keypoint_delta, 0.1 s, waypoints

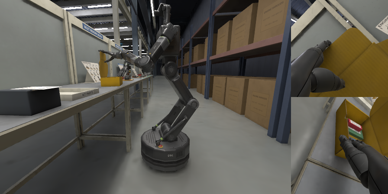R -232 60 1517, -1 100 -3, -28 -3 -96, 31, tips 55 104 74, 26 144 97, 5 156 99, -18 146 97, -39 120 89. L -381 -115 1290, -77 63 11, 59 76 -26, 93, tips 11 -40 124, 27 -143 97, 4 -153 102, -17 -145 97, -39 -124 84. Base. Camera 938, 0 18 98, 100 2 0

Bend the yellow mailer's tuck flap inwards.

R499504498503499502505502510t500500501i501500499m499495505r500499500l500502497 L519525502475488497492466501t501499500i500500501r500500500l500500500 B500500500
